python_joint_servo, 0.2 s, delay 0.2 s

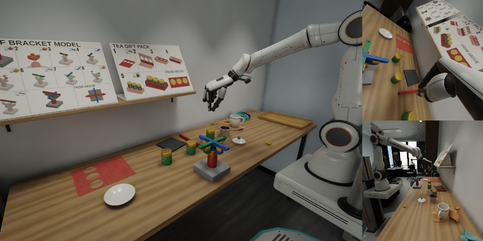R joints -5 -1 113 32 46 -95, 599 162 264, 22 -1 -97, 54 84 12, 0, tips 21 56 177, 24 75 179, 9 61 105, -14 57 94, -30 55 85. Torso joints 478. Base. Camera -115 841 536, 79 -52 -34, -55 -83 -1
arm.servo_j([-0.093, -0.017, 1.966, 0.567, 0.807, -1.657])
arm.gripper.move(0.000)
arm.move_thumb(0.021, 0.056, 0.177)
arm.move_index(0.024, 0.075, 0.179)
arm.move_middle(0.009, 0.061, 0.105)
arm.move_ring(-0.014, 0.057, 0.094)
arm.move_little(-0.030, 0.055, 0.085)
torso.move(0.478)
base.move(0.000, 0.000, 0.000)

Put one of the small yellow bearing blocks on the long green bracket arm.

arm.servo_j([-0.053, 0.019, 1.965, 0.598, 0.474, -1.439])
arm.move_thumb(0.023, 0.075, 0.171)
arm.move_index(0.026, 0.056, 0.171)
arm.move_middle(0.009, 0.061, 0.099)
arm.move_ring(-0.014, 0.057, 0.089)
arm.move_little(-0.029, 0.056, 0.080)
